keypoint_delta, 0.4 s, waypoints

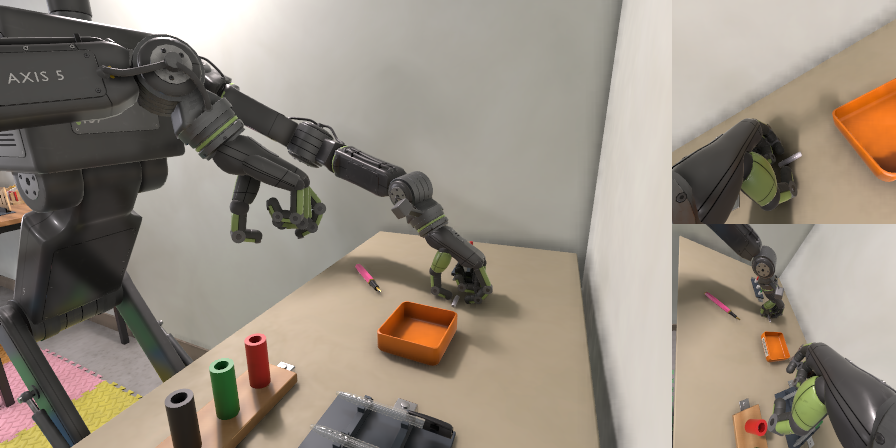R -78 151 453, -1 100 -4, 96 2 28, 25, tips 17 19 106, 16 75 107, 7 44 74, -10 40 66, -21 39 60. L 204 332 617, -8 99 -15, -88 0 47, 10, tips 17 -29 106, 18 -65 108, 6 -44 74, -10 -40 66, -22 -39 60. Base. Camera 1087, -1 27 96, 100 4 0

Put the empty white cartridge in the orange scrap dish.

R500500500505500501496500499t500500500i500500500m500500499r500500500l500500500 L499505501501500500500500500t500501500i499499500m500500500r500500500l500500500 B500500500
